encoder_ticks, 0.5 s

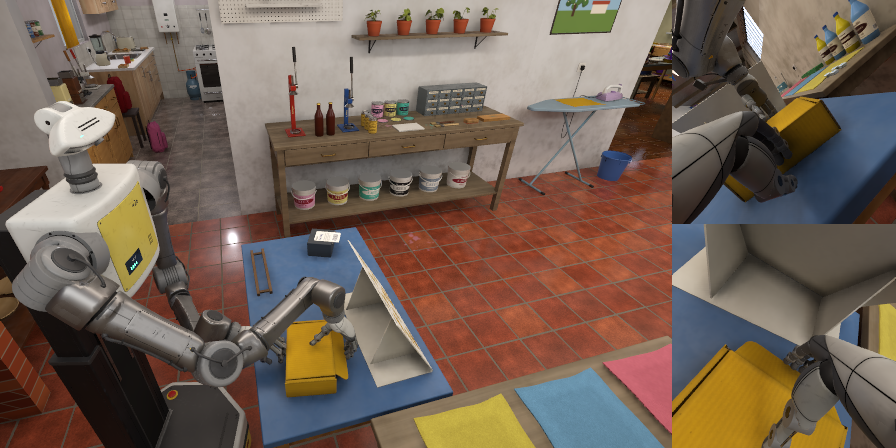R joints 45 11 -47 73 33 -88 48, 643 -22 849, -46 -3 -89, 89 6 -46, 104, tips 9 -10 133, 24 113 134, 6 112 135, -11 113 131. L joints -4 1 -56 93 -59 -60 71, 463 -49 817, 41 0 -91, -91 0 -41, 24, tips 15 -30 134, 25 -71 135, 6 -70 136, -11 -71 132. Torso joints 833. Base. Camera 646 -816 1821, 2 84 -54, 100 -2 0
2564,2172,1513,2881,2428,1042,2597,104,9,-10,133,24,113,134,6,112,135,-11,113,131,2003,2059,1406,3104,1378,1368,2860,24,15,-30,134,25,-71,135,6,-70,136,-11,-71,132,833,0,0,2048

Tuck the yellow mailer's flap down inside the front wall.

2533,2185,1515,2959,2417,995,2621,95,9,-10,133,25,112,135,6,112,135,-11,113,132,2003,2059,1406,3105,1379,1367,2859,24,15,-31,134,25,-71,135,7,-71,135,-11,-72,132,833,0,0,2048
